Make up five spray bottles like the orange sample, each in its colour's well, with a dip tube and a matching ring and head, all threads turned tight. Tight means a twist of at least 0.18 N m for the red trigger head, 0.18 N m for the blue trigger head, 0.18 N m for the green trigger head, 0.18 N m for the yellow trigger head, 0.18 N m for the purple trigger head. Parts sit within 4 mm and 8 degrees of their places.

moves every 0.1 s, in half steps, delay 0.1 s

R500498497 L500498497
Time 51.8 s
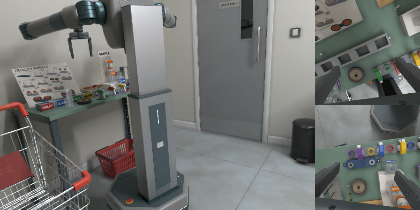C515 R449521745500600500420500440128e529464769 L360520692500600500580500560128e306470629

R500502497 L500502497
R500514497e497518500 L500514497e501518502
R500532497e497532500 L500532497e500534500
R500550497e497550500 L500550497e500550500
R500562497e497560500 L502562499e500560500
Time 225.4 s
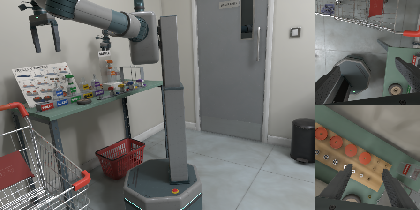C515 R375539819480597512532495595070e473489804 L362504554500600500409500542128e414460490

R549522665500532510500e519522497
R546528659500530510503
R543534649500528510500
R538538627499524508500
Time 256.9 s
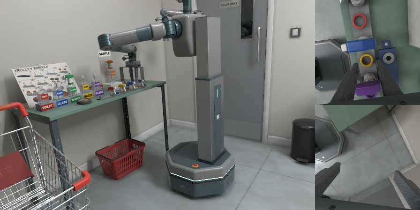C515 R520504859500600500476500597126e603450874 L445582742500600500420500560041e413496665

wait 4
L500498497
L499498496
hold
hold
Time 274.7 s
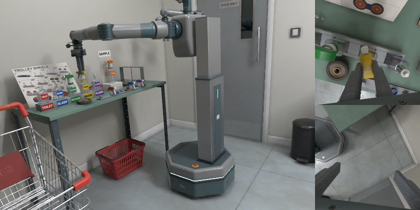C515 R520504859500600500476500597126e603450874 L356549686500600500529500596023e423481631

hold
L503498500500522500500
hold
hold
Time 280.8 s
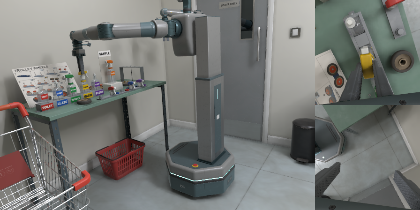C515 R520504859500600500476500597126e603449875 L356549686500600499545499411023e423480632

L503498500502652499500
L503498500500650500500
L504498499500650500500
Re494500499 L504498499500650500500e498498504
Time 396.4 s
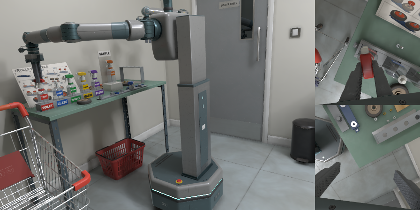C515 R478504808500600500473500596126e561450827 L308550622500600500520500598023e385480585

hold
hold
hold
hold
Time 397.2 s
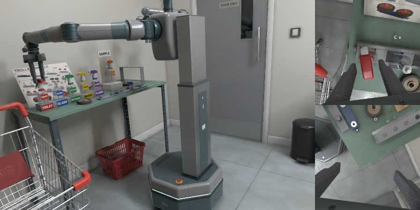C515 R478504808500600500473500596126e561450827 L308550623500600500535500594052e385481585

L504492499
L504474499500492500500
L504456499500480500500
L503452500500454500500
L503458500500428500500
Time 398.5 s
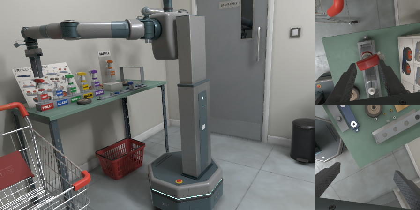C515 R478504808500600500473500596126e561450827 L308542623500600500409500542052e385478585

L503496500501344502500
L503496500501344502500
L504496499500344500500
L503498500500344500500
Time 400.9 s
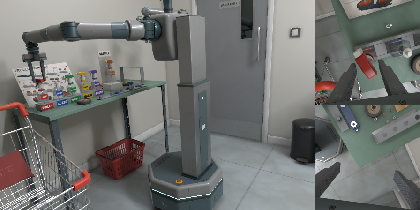C515 R478504808500600500473500596126e561450827 L308550623500600500569500572033e385479585

L503498500501500502490
L503498500500504500490
L503498500500526500490
L503498500500554500500
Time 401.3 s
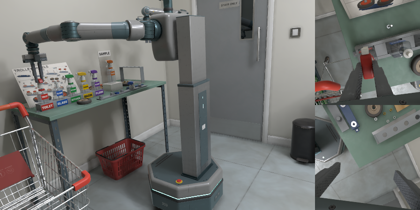C515 R478504808500600500473500596126e561451827 L308550623500600500570500572023e385479585

L503498500500590500500
L503498500500618500500
L503498500500638500500
L503498500500646500500
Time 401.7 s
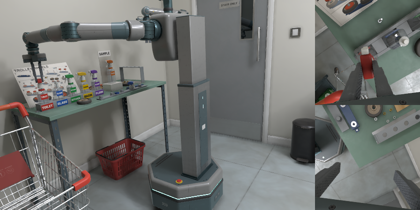C515 R478504808500600500473500596126e561451827 L308550623500600500595500530023e385480585

L503498500500650500500
L503498500500650500500
L503498500501652502500e498496504
L503498500501652502500
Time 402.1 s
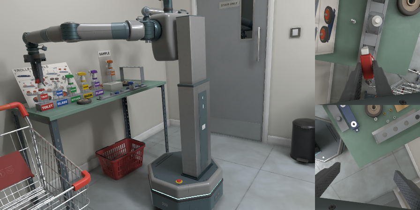C515 R478504808500600500473500596126e561451827 L308550623500600500591500460023e385480585

L503498500501652502500
L503498500501650502500
L503498500500650503500
L503498500501650502500
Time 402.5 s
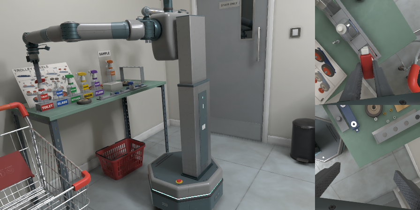C515 R478504808500600500473500596126e561450827 L308550623500600500521500402023e385480585

L500498500501652502500
L500498500501652502500
L501498502501652502500
Re496502501 L501498502501650502500e498498504
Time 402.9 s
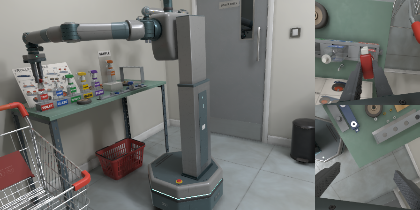C515 R478504808500600500473500596126e561450827 L308550622501600500442500419023e385481585

L501498502501650502500
L501498502501650502500
L501498502501652502500
L501498502501652502500
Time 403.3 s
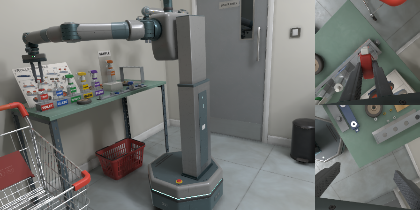C515 R478504808500600500473500596126e561450827 L308550622501600500403500478023e385481585

L503498500501652502500
L503498500501650502500
Re496502501 L503498500501650502500e500498503
L503498500501650502500
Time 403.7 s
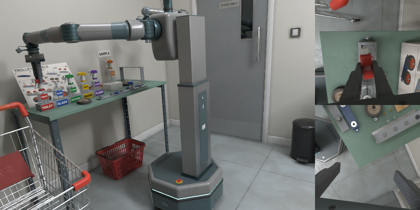C515 R478504808500600500473500596126e561450827 L308550622500600499425500566023e385481584

L504498502500650500500
L503498503500648500500
L501498502500630500500
L503498500502606499500
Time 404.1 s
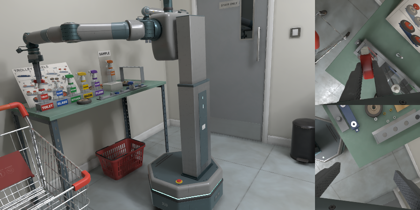C515 R478504808500600500473500596126e561450827 L308550623500600499497501600023e385481584

L503498500502568499500
hold
L504498502501516502500
hold
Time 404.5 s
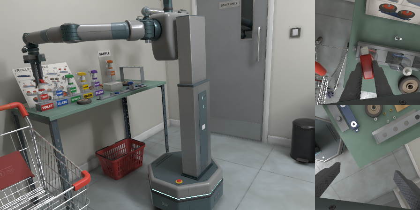C515 R478504808500600500473500596126e561450827 L308550622500600500534500594023e385481585

hold
L503498500
hold
L503498500502500499529
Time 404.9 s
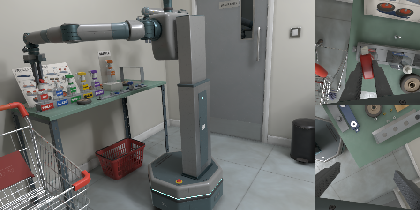C515 R478504808500600500473500596126e561450827 L308550622500600500535500593023e385481584

hold
hold
hold
L503486500500494500500
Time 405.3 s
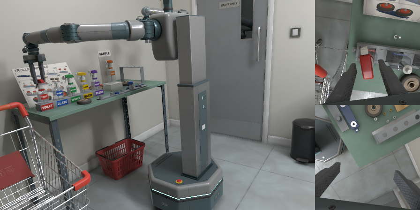C515 R478504808500600500473500596126e561450827 L308551623500600500536500593052e385481585

L504464499500488500500
L503452500500468500500
L503452500500442500500
L503464500498410501500e496484508
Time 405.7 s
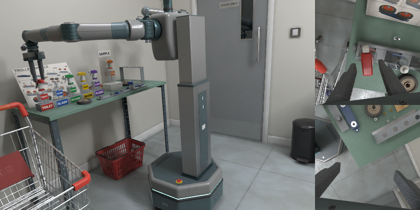C515 R478504808500600500473500596126e561450827 L308545623500600500521500598052e385480585

L503480500500382500500e498488507
L503490500500362500500e498492507
L503496500500350500500e496496508
L503496500500346500500
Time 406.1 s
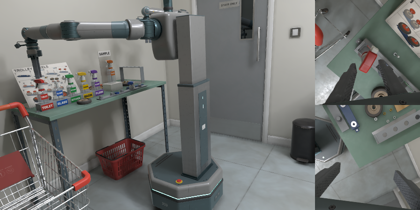C515 R478504808500600500473500596126e561450827 L308543623500600500463500593052e385478585

L504496499500344500500
L504498499500344500500
L504498499500344500500
L503498500500344500500
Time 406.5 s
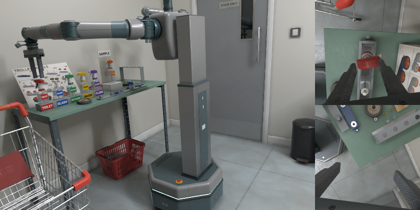C515 R478504808500600500473500596126e561450827 L308543622500600500402500522052e385478585

L503496500501344502500
L503496500501344502500e497494505
L503496500500344500500
L503496500500344500500
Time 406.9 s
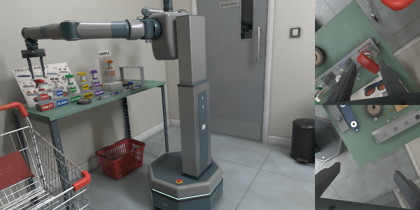C515 R478504808500600500473500596126e561450827 L308543623500600500414500449052e385478584

L503496500500344500500
L503498500500344500500
L503498500500344500500
L504498499500344500500
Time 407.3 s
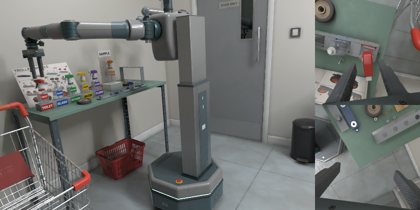C515 R478504808500600500473500596126e561451827 L308543623500600500482500402052e385478585

L504498499500344500500
L503496500500344500500e498494507
L503496500500344500500
L503496500500344500500
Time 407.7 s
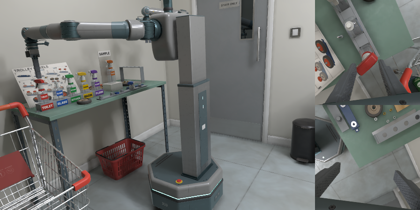C515 R478504808500600500473500596126e561450827 L308543623500600500571500430052e385477584

L503498500500344500500
L503498500500344500500
L503498500500344500500
L504502499500352500500
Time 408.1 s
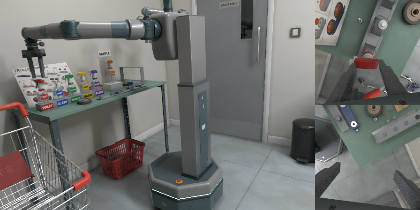C515 R478504808500600500473500596126e561450827 L308543623500600500600500498052e385477584

L504510499500370500500
L503524500500398500500
L503542500500428500500e496510508
L503544500500456500500
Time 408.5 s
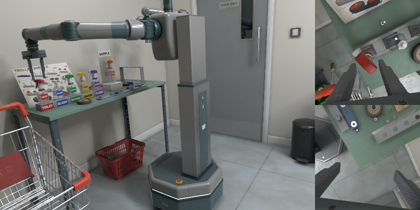C515 R478504808500600500473500596126e561450827 L308546623500600500576500565052e385479584

L503530500
L503512500500492500460
L503502500500498500460
L503498500500500500460
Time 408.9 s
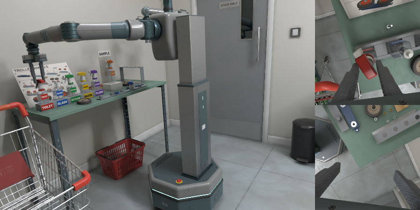C515 R478504808500600500473500596126e561450827 L308550623500600500569500572027e385480584

hold
hold
hold
L503498500501526502500
L503498500501554502500
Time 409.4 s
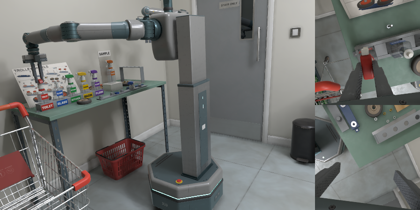C515 R478504808500600500473500596126e561450827 L308550623500600500569500572023e385480585

L504498499500592500500
L503498500500620500500
L503500500500638500500
L503500500500646500500
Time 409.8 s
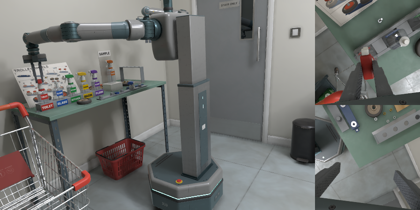C515 R478504808500600500473500596126e561450827 L308550623500600500592500538023e385480584

L503500500500650500500
L503500500500652500500
L502500499500652500500e498498507
L502500499500652500500
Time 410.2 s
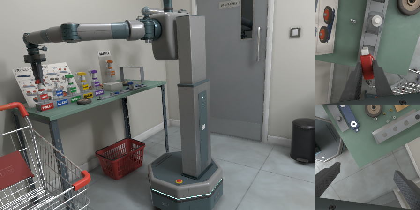C515 R478504808500600500473500596126e561450827 L308551623500600500586500450023e385481585

L502500499501652502500
L502500499501652502500
L503500500501652502500
L501500502501652502500
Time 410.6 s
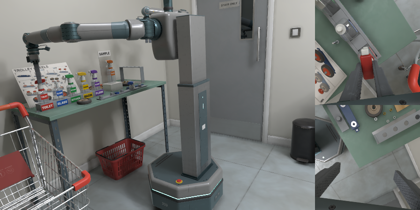C515 R478504808500600500473500596126e561450827 L308551622500600500520500402023e385481584

L501500502501652502500
L501500502501652502500
Re497500500 L501500502501652502500e497498505
L501500502501652502500
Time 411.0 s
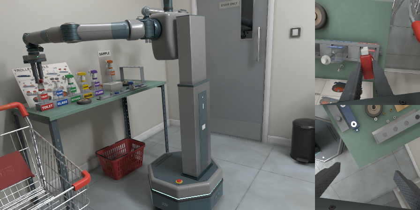C515 R478504808500600500473500596126e561450827 L308551622500600500450500414023e385481585

L501500502501652502500
L501500502501648502500
L501500502501632502500
L501500502501612502500
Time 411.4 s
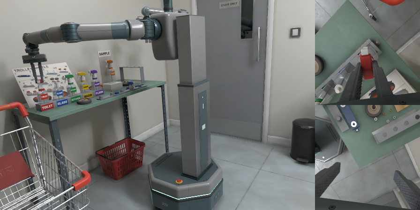C515 R478504808500600500473500596126e561450827 L308551622500600500401500489023e385481585

L501498502501584502500
L503498503501560502500
L503498503501544502500
L503498503501538502500
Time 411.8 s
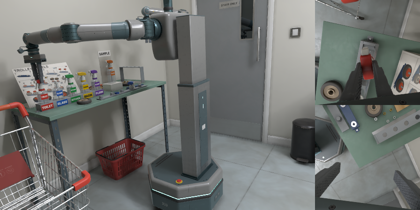C515 R478504808500600500473500596126e561450827 L308551622500600499406500535023e385481584

L501498502503536500500
L501498502503536500500
L501498502503534500500
L503498503501534502500
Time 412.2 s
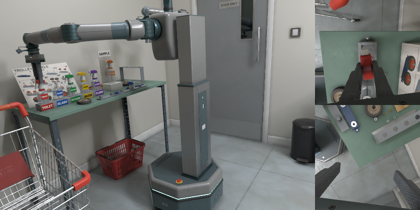C515 R478504808500600500473500596126e561450827 L308551622500600500415500552023e385482584

L503498503501536502500
L503498503501534502500
L501498502501530502500
L503498500500494500500
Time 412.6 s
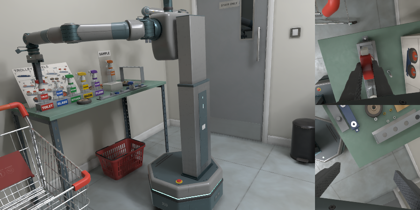C515 R478504808500600500473500596126e561450827 L308551622500600499425500566023e385482585

hold
hold
hold
hold
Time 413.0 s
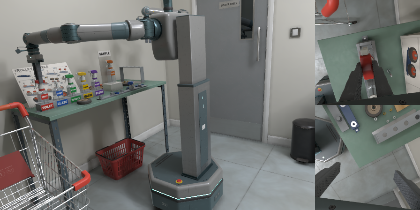C515 R478504808500600500473500596126e561450827 L308551623500600499422501563023e385482585

L504496499500500500521
hold
L503498500
hold
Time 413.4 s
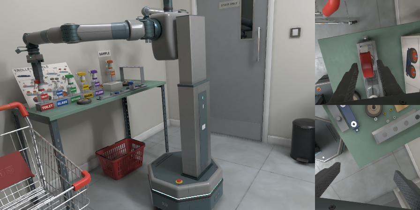C515 R478504808500600500473500596126e561450827 L308551622500600500422501563044e385482585

L503492500
L503476500
L506454501
L512428505500498500500
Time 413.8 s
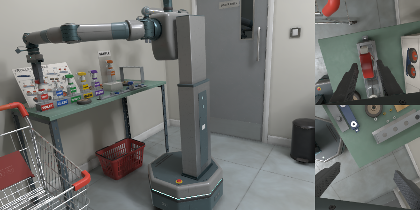C515 R478504808500600500473500596126e561450827 L308549622500600499422501563044e385481585

L531416519
L564424540500496500500
L599448560500494500500
L628480573500490500500
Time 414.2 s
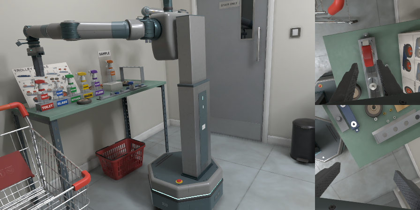C515 R478504808500600500473500596126e561450827 L314538626500600500421500562044e387477580

L644506580500490500503
L652526579500490500500e522510461
L654538580502490499500e517510470
L655546577503490497500e512508480
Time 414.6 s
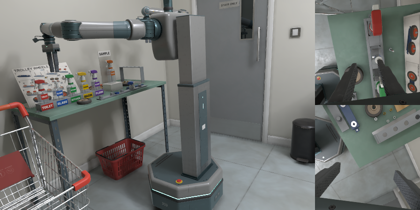C515 R478504808500600500473500596126e561450827 L332538637499600499419500558047e390478575

L655552577502490496500
L653556575502490496500
L652558579500490497500
L650560581502490499500
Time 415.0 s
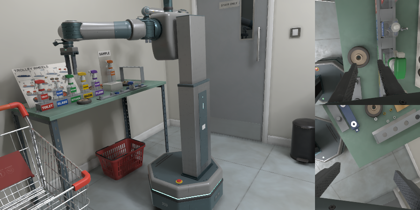C515 R478504808500600500473500596126e561450827 L356545650499600499415499553047e392480572

L647562586502492499500
L644564589503492497500e464518569
L638564594502492496503
L631564599502490499500
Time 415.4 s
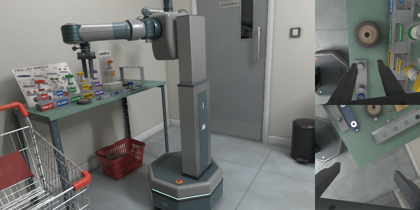C515 R478504808500600500473500596126e561450827 L382557665499600499413499549047e386484582

L625566604502490499500
L618570610502490499500
L608574611502492499500e464554654
L593578610502492499500e473556649
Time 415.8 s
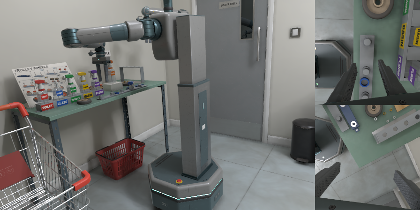C515 R478504809500600500473500596126e561450827 L401568682499600499410499544050e379491604

L575574594502494499500
L552564569
L530548540
L515528518503498500500
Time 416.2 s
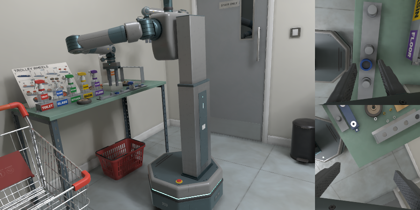C515 R479504809500600500473500596126e561450827 L412578695500600499409500541050e377497620

hold
hold
hold
hold
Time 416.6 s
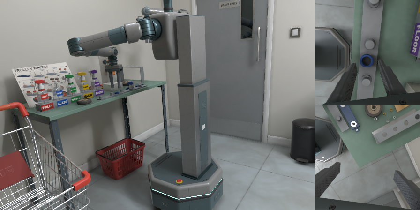C515 R479504809500600500473500596126e561450827 L413582698499600500408499540050e377500623

hold
L500498497
L499498496
hold
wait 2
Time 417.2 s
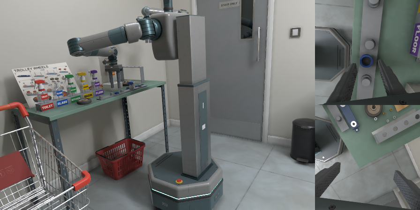C515 R479504809500600500473500596126e561450827 L413582698499600500408499540050e377500622

L502514496
L503528495500500500497
L503546495
L505552496
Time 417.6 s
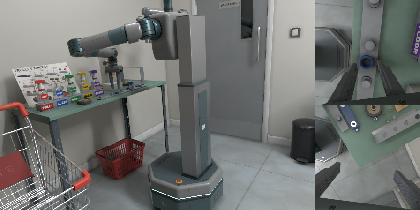C515 R479504809500600500473500596126e561450827 L413586697500600500408500540047e377502622

L503548497
L503536497
hold
L502508499500500500497
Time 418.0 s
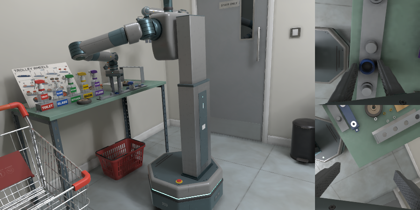C515 R479504809500600500473500596126e561450827 L413592697500600500408500540047e378506622

hold
L502500499500500500485
hold
hold
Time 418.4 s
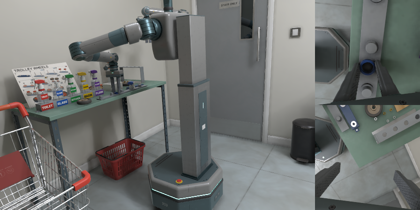C515 R479504809500600500473500596126e561450827 L414593697500600500408500540036e378507622

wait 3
L500496497
L500484497
L499466496
L492432494
L480400485e490436475
L454380470e492420450
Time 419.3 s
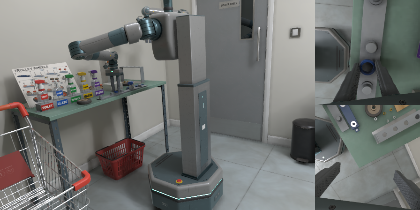C515 R479504809500600500473500596126e561450827 L413588697500600500408500540036e378504622

L430376454e497414422
L406384440e506420404
L392394429
L382406424
